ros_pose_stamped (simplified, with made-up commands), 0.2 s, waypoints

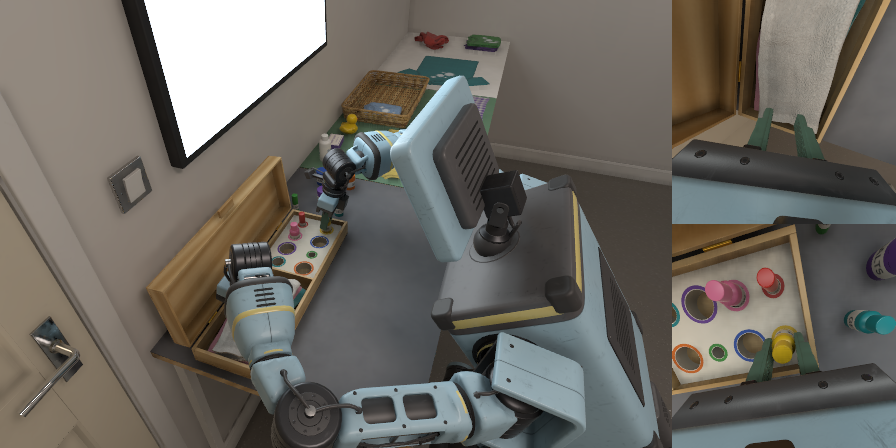R 607 -231 61, 21 1 -98, 1 -100 -1, 28. L 625 208 116, 25 0 -97, -97 -1 -25, 31. Base. Camera 205 697 899, 28 -71 -64, -93 -36 -2
right_pose: {position: {x: 0.6066, y: -0.2314, z: 0.0608}, orientation: {x: -0.994, y: -0.003, z: -0.105, w: 0.003}}
right_gripper: {position: 0.0285}
left_pose: {position: {x: 0.6247, y: 0.2082, z: 0.1160}, orientation: {x: -0.706, y: 0.697, z: -0.088, w: 0.087}}
left_gripper: {position: 0.0308}
base: {forward: 0.0000, left: 0.0000, turn_left: 0.000}

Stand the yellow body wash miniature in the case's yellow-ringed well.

right_pose: {position: {x: 0.6066, y: -0.2314, z: 0.0559}, orientation: {x: -0.994, y: -0.003, z: -0.107, w: 0.005}}
right_gripper: {position: 0.0251}
left_pose: {position: {x: 0.6248, y: 0.2087, z: 0.1157}, orientation: {x: -0.706, y: 0.697, z: -0.088, w: 0.087}}
base: {forward: 0.0000, left: 0.0005, turn_left: 0.000}
